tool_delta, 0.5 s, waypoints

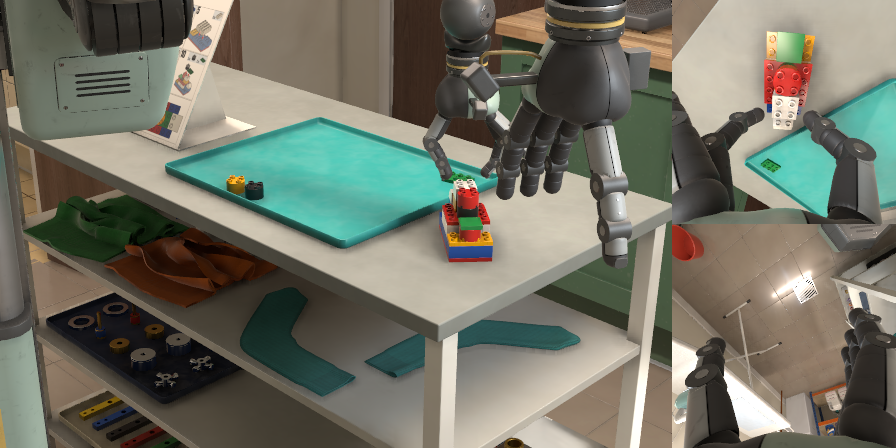R 189 358 837, 0 100 0, -29 0 96, 126, tips 0 -75 145, 23 74 147, 0 74 147, -23 74 147. L 188 585 1534, 3 100 0, -100 3 -3, 41, tips 0 30 145, 23 -103 129, 0 -29 147, -23 -102 129. Base. Camera 702, 0 40 92, 100 1 0

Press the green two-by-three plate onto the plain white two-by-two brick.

R500500500 L500500498500500500503t500503501i500501501m500498501r500500500 B500500500
